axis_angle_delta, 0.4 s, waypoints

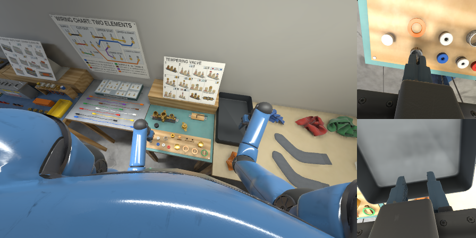R 530 -361 142, 0 0 -100, 0 -100 0, 36. L 352 276 62, 0 0 -100, 0 -100 0, 4. Base. Head 11 60. Camera 95 12 882, 49 9 -87, 19 -98 0

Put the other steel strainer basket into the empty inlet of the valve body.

right position: 0.0 0.0 0.0
left position: 14.9 1.3 5.2; rotation: 0.06 1.00 0.05 0.2; gripper: 0.0
base: 0.0 0.0 0.0
head: -0.1 0.0
